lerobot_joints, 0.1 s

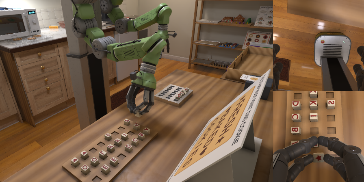R joints 15 -8 58 57 106 128 -59, 477 -429 83, -7 -47 -88, -99 16 0, 0, tips 18 -7 146, 18 5 146, -18 16 147, -18 -16 147. L joints -4 -59 89 85 114 155 -152, 343 181 127, 0 0 -100, 0 -100 0, 126, tips 18 74 147, 18 -74 147, -18 -74 147, -18 74 147. Torso joints 770. Base. Camera 773 -978 486, -42 78 -46, 89 46 -2
{"right_j1.pos": 15.3, "right_j2.pos": -8.3, "right_j3.pos": 58.0, "right_j4.pos": 57.5, "right_j5.pos": 105.5, "right_j6.pos": 127.9, "right_j7.pos": -59.1, "right_grip.pos": 0, "right_thumb_x.pos": 18.4, "right_thumb_y.pos": -7.3, "right_thumb_z.pos": 145.7, "right_index_x.pos": 18.4, "right_index_y.pos": 5.5, "right_index_z.pos": 146.2, "right_middle_x.pos": -18.4, "right_middle_y.pos": 15.8, "right_middle_z.pos": 146.6, "right_ring_x.pos": -18.4, "right_ring_y.pos": -16.4, "right_ring_z.pos": 146.7, "left_j1.pos": -3.6, "left_j2.pos": -58.7, "left_j3.pos": 88.6, "left_j4.pos": 85.3, "left_j5.pos": 114.2, "left_j6.pos": 154.6, "left_j7.pos": -152.2, "left_grip.pos": 100, "left_thumb_x.pos": 18.4, "left_thumb_y.pos": 74.0, "left_thumb_z.pos": 146.6, "left_index_x.pos": 18.4, "left_index_y.pos": -74.1, "left_index_z.pos": 146.5, "left_middle_x.pos": -18.4, "left_middle_y.pos": -74.1, "left_middle_z.pos": 146.5, "left_ring_x.pos": -18.4, "left_ring_y.pos": 74.1, "left_ring_z.pos": 146.5, "t1.pos": 770.4, "forward.pos": 0.0, "left.pos": 0.0, "turn_left.pos": 0.0}

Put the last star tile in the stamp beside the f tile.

{"right_j1.pos": 8.5, "right_j2.pos": -6.5, "right_j3.pos": 58.1, "right_j4.pos": 55.0, "right_j5.pos": 102.2, "right_j6.pos": 132.6, "right_j7.pos": -55.9, "right_grip.pos": 0, "right_thumb_x.pos": 18.4, "right_thumb_y.pos": -4.9, "right_thumb_z.pos": 144.4, "right_index_x.pos": 18.4, "right_index_y.pos": 0.8, "right_index_z.pos": 143.9, "right_middle_x.pos": -18.4, "right_middle_y.pos": 9.2, "right_middle_z.pos": 144.9, "right_ring_x.pos": -18.4, "right_ring_y.pos": -9.9, "right_ring_z.pos": 144.9, "left_j1.pos": -3.5, "left_j2.pos": -58.7, "left_j3.pos": 88.6, "left_j4.pos": 85.3, "left_j5.pos": 114.3, "left_j6.pos": 154.6, "left_j7.pos": -152.2, "left_grip.pos": 100, "left_thumb_x.pos": 18.4, "left_thumb_y.pos": 74.0, "left_thumb_z.pos": 146.6, "left_index_x.pos": 18.4, "left_index_y.pos": -74.1, "left_index_z.pos": 146.5, "left_middle_x.pos": -18.4, "left_middle_y.pos": -74.1, "left_middle_z.pos": 146.5, "left_ring_x.pos": -18.4, "left_ring_y.pos": 74.1, "left_ring_z.pos": 146.5, "t1.pos": 770.4, "forward.pos": -0.1, "left.pos": 0.0, "turn_left.pos": 0.0}
